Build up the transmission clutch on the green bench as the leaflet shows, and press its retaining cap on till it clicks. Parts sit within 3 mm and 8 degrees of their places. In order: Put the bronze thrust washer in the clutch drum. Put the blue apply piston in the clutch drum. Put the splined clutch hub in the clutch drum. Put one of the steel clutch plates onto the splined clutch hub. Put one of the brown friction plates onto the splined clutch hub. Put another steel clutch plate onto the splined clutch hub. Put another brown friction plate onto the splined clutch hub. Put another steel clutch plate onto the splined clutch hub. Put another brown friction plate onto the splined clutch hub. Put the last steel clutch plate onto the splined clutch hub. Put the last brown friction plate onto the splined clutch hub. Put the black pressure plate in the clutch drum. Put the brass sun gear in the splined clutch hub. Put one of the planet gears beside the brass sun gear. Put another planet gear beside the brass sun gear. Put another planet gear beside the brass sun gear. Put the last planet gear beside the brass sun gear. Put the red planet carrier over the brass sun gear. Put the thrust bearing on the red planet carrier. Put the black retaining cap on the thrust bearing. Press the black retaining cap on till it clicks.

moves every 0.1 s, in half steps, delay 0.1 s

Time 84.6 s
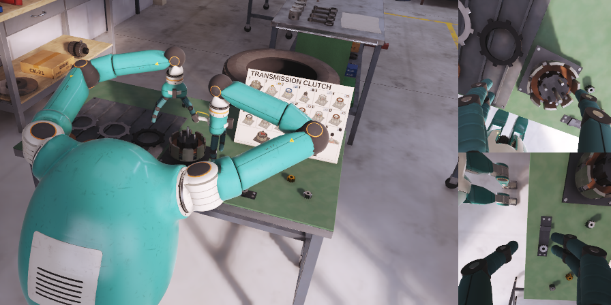C534 R505692527500600500515500599052t500465645i512534646m488535647e569648491 L462697586499600501599501510126t500575645i512426646m488426647e391653570

L399524542
L400524540
L402524541500498500500
L401524543
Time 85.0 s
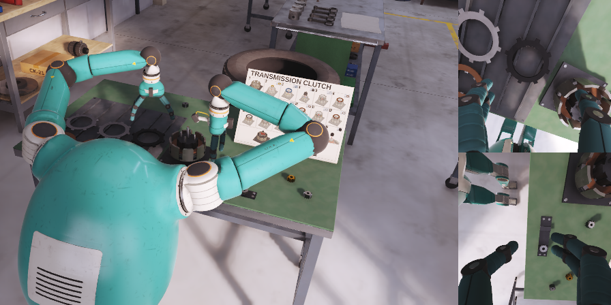C534 R505692527500600500515500599052t500465645i512534646m488535647e569648491 L441702595499600501600501510126t500575645i512426646m488426647e371655569

L399524542
L400522540500500500500
L400522540
L405524540
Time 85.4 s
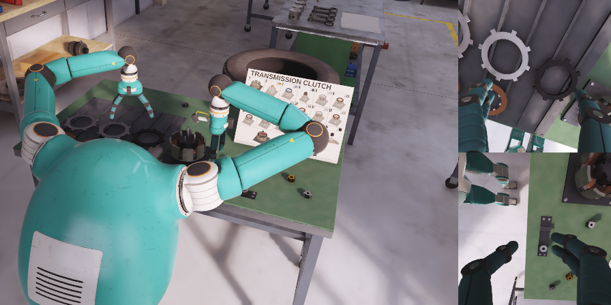C534 R505692527500600500515500599052t500465645i512534646m488535647e569648491 L417708605500600500599500511126t500575645i512426646m488426647e352658564

L420526536500498500500
L437528526
L463530514
L486528507
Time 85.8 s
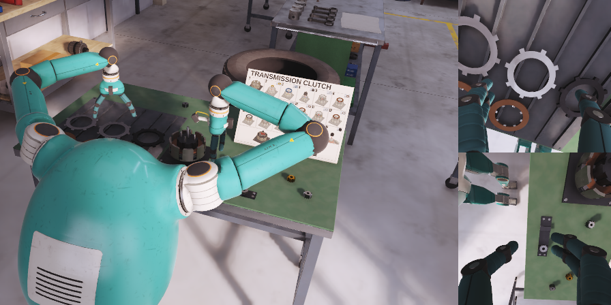C534 R505692527500600500515500599052t500465645i512534646m488535647e569648491 L401714612500600500599500511126t500575645i512426646m488426647e346661561

L497518503
L500506500
hold
hold
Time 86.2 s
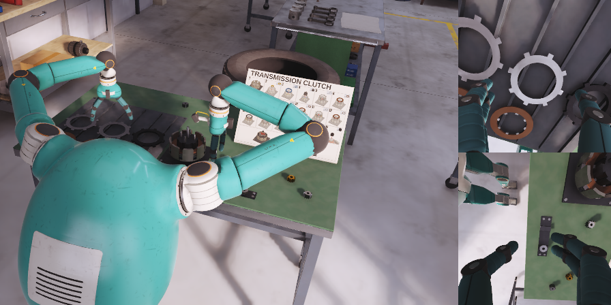C534 R505692527500600500515500599052t500465645i512534646m488535647e569648491 L400717612500600500599500511126t500575645i512426646m488426647e345662561

L501512498
L503524497
L504542495e501510503
L505552494e501512503
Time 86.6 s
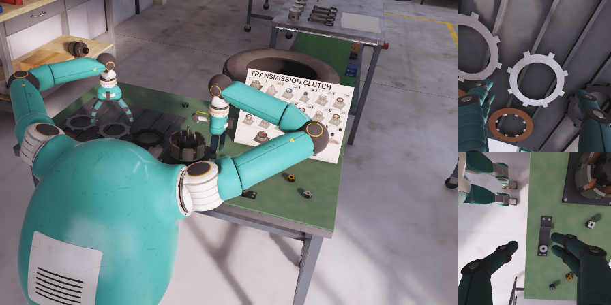C534 R505692527500600500515500599052t500465645i512534646m488535647e569648491 L400720611500600500599500511126t500575645i512426646m488426647e345663561

L504548495
L501536498
L500526500
L500516500
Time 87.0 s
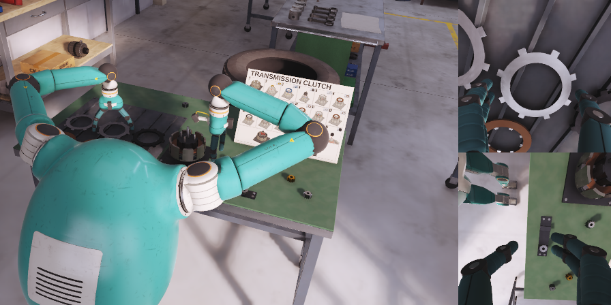C534 R505692527500600500515500599052t500465645i512534646m488535647e569648491 L401730611500600500599500511126t500575645i512426646m488426647e345666561

L500508500
hold
Li500501500
hold
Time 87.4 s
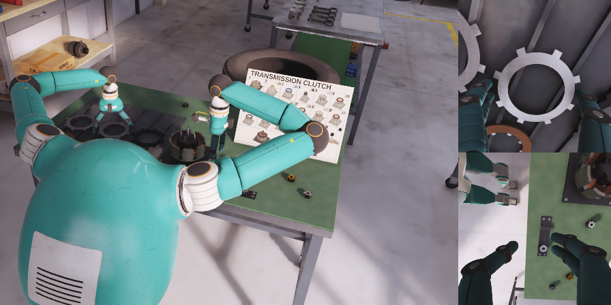C534 R505692527500600500515500599052t500465645i512534646m488535647e569648491 L401731611500600500599500511126t500575645i512425646m488426647e345666561

Lt500495500i500505500m500504500
Li500506500m500505500
Lt500495500i500506501m500505500
Lt500495500i500506500m500506500
Li500507501m500506501
Lm500507501
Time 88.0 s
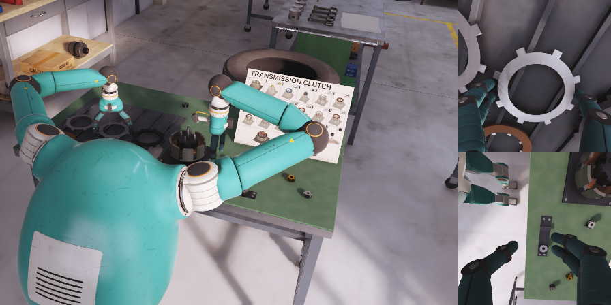C534 R505692527500600500515500599052t500465645i512534646m488535647e569648491 L401731611499600500599501511122t500569645i512431646m488430646e345666561

Lt500497500i500507501m500507501
Lt500497501i500507501
Lt500497500m500506500
Lt500502500i500502500m500506500
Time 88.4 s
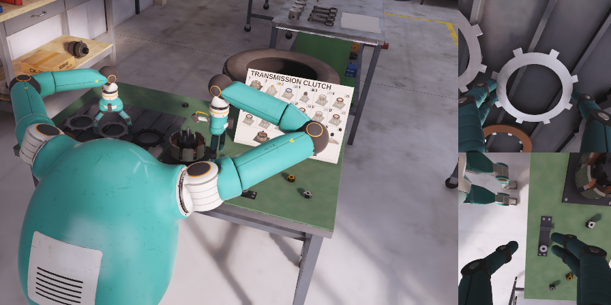C534 R505692527500600500515500599052t500465645i512534646m488535647e569648491 L400731611499600500599501511115t500567645i512435646m488435646e345666561

Li500501501m500507501
Lt500497501i500504501m500503501
Lt500490502i500509502m500508502
Lt500484503i500513503m500512503
L500502500t500485503i500514503m500514503
